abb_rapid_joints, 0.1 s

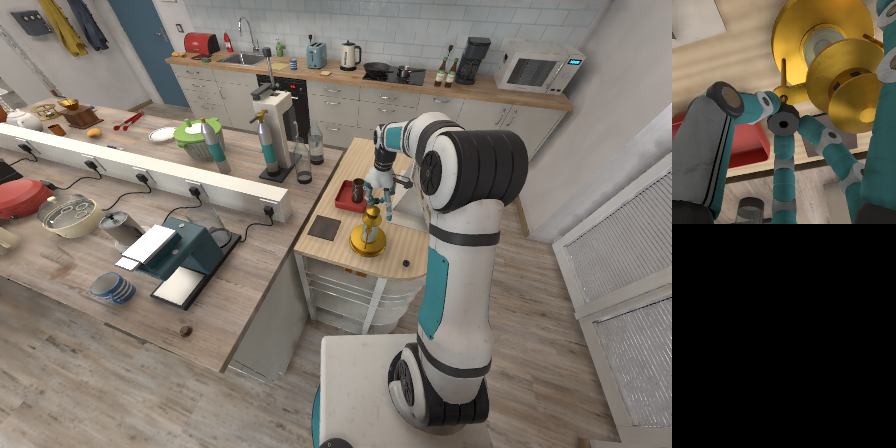R joints -2 27 91 0 62 -88, 633 16 191, 0 0 -100, 0 100 0, 22, tips 0 -19 147, 94 -31 143, 11 15 147, -11 16 147, -95 -31 143. Torso joints 735. Base. Camera 20 185 777, 65 -2 -76, -2 -100 0
MoveAbsJ [-1.6,27.2,90.6,-0.2,62.3,-88.2], vmax, fine, tool0;
g_MoveTo 21.9;
Set_thumb [0.0,-18.8,146.5];
Set_index [93.6,-30.6,142.8];
Set_middle [11.2,15.2,146.8];
Set_ring [-11.1,15.7,146.6];
Set_little [-94.9,-30.8,142.7];
Set_torso [734.7];
Set_base [0.0,0.0,0.0];

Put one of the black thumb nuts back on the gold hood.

MoveAbsJ [-1.4,27.8,91.0,0.3,61.3,-88.6], vmax, fine, tool0;
g_MoveTo 7.3;
Set_thumb [0.0,-13.1,144.3];
Set_index [94.1,-30.8,142.5];
Set_middle [8.5,11.8,144.6];
Set_ring [-7.4,11.6,143.8];
Set_little [-94.8,-30.9,142.8];
Set_base [0.1,-0.1,0.0];
